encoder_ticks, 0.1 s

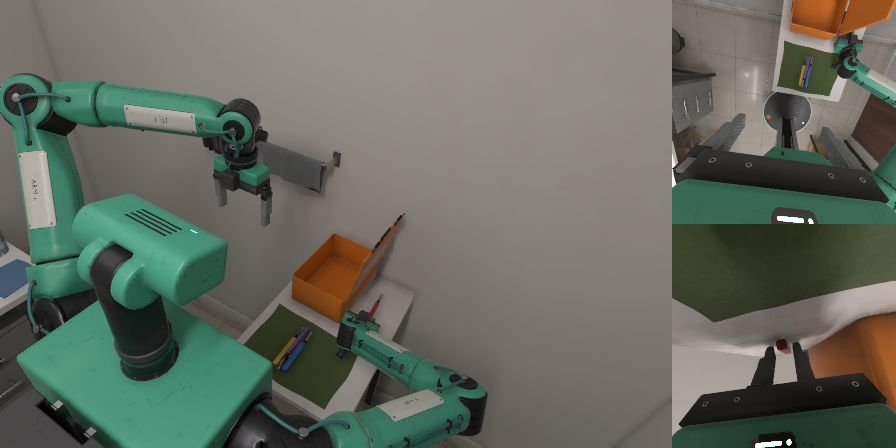R joints 70 34 -105 97 7 -59 -82, 702 -140 20, 82 4 -57, -4 100 0, 26. L joints 155 31 -115 108 -36 89 -116, 408 114 530, 0 0 -100, 0 -100 0, 110. Torso joints 653. Base. Camera -138 -368 1063, 72 33 -61, 49 -87 10
2846,2433,853,3147,2123,1382,1116,26,3809,2401,735,3277,1640,3063,724,110,653,0,0,2048

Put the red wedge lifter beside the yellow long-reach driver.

2846,2433,853,3147,2124,1382,1115,0,3809,2401,736,3277,1640,3063,724,110,653,0,0,2048
